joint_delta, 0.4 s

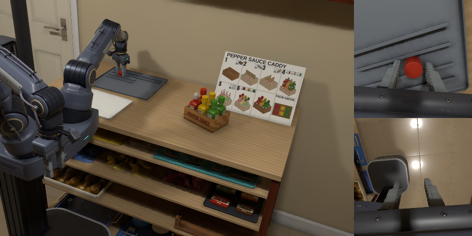R joints -49 2 -61 111 -20 66 -4, 349 -330 242, 0 0 -100, 0 -100 0, 40. L joints 100 53 -12 42 16 67 139, -84 792 25, 0 0 -100, -93 37 0, 44. Torso joints 584. Base. Camera 984 -1031 962, -30 81 -50, 92 39 7

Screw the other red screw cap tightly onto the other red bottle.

L499500500500500501501456 B500500500
